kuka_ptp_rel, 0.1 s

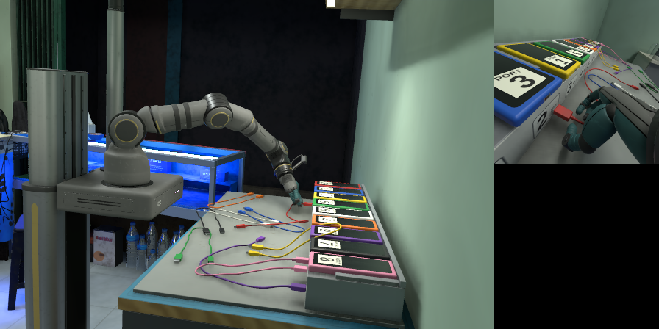R joints -19 70 36 63 98 -83 -8, 567 222 876, 50 1 -87, 0 -100 -1, 12, tips 14 22 90, 14 56 91, 6 37 60. Torso joints 587. Base. Camera 618 -1233 1250, -16 97 -17, 98 17 6

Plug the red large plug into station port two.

GRIP(6.9)
SET_thumb({thumb_x 0.3, thumb_y 2.5, thumb_z 0.0})
SET_index({index_x 0.5, index_y -2.5, index_z 0.0})
